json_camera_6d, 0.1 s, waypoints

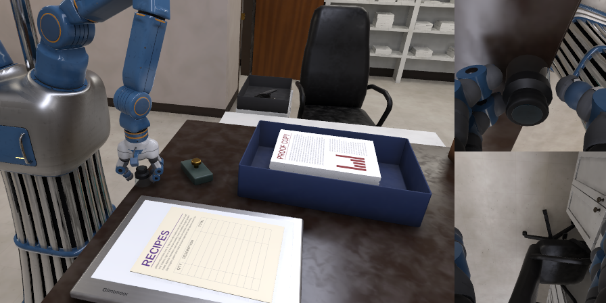R -676 -86 705, -2 88 47, 98 12 -17, 115, tips 0 -72 116, 15 70 117, -15 70 117. L -241 60 991, -4 84 54, -99 5 -14, 45, tips 0 34 116, 15 -33 117, -15 -33 117. Camera 559, 2 -88 -47
{"right": {"position": [-0.676, -0.086, 0.705], "rotation": [0.204, -0.458, 0.865, 0.979, 0.116, -0.169], "gripper": 0.115, "thumb": [0.000, -0.072, 0.116], "index": [0.015, 0.070, 0.117], "middle": [-0.015, 0.070, 0.117]}, "left": {"position": [-0.241, 0.060, 0.991], "rotation": [0.143, 0.543, -0.828, -0.989, 0.048, -0.139], "gripper": 0.045, "thumb": [0.000, 0.034, 0.116], "index": [0.015, -0.033, 0.117], "middle": [-0.015, -0.033, 0.117]}}

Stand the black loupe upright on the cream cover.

{"right": {"position": [-0.676, -0.087, 0.705], "rotation": [0.204, -0.458, 0.865, 0.979, 0.116, -0.169], "gripper": 0.115, "thumb": [0.000, -0.072, 0.116], "index": [0.015, 0.070, 0.117], "middle": [-0.015, 0.070, 0.117]}, "left": {"position": [-0.240, 0.062, 0.992], "rotation": [0.138, 0.543, -0.828, -0.990, 0.055, -0.130], "gripper": 0.033, "thumb": [0.000, 0.028, 0.116], "index": [0.015, -0.026, 0.117], "middle": [-0.015, -0.027, 0.117]}}
